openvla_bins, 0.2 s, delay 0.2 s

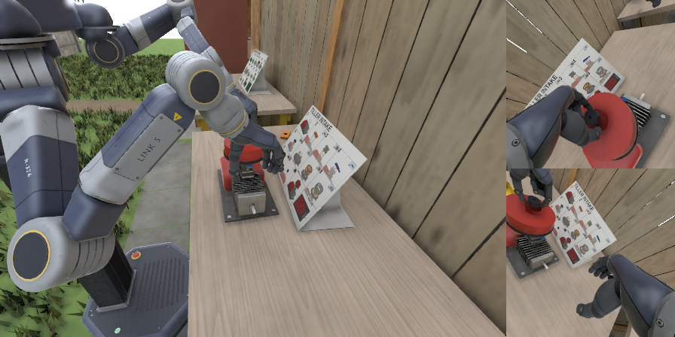R -1 5 495, -2 83 56, 80 -33 51, 68, tips 15 5 124, 21 88 125, 4 88 125, -13 89 121, -28 91 109. L -29 -126 768, -2 82 57, -97 -15 18, 22, tips 15 -21 124, 15 -72 126, 7 -44 74, -10 -40 65, -21 -39 58. Base. Camera 606, 1 -83 -56

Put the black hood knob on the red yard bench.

128 128 128 128 128 128 180 128 128 128 128 128 128 128 128 128 128 128 128 128 128 128 128 128 128 127 143 137 11 128 126 128 128 132 127 128 128 128 128 128 127 128 128 128 128 128 128
